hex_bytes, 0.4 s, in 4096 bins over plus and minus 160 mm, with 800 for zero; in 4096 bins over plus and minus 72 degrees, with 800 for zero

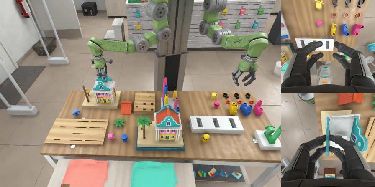R -301 760 1030, 0 100 7, -8 7 -99, 0, tips 18 -8 146, 18 7 146, -18 8 146, -18 -7 146. L 565 689 821, 0 100 -1, 100 0 -7, 28, tips 18 22 146, 18 -22 146, -18 -22 147, -18 22 146. Base. Camera 986, -3 68 73, 100 4 0

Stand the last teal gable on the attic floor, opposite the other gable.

7FD80A8A57F57FC810FFF800800800800800800800800800800800800800800800800800800C76800800800800800800800800800800800800800800800
